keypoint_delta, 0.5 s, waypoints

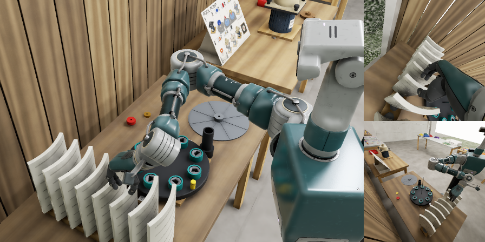R -122 800 661, -1 100 -1, -86 -1 50, 30, tips 15 24 124, 23 70 125, 6 69 125, -10 40 66, -21 39 59. Base. Camera 1801, 3 64 76, 100 -4 0

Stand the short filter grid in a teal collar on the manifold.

R502526499497499503505499499t500500500i500500500m500500499r500500500l500500499 B500500500
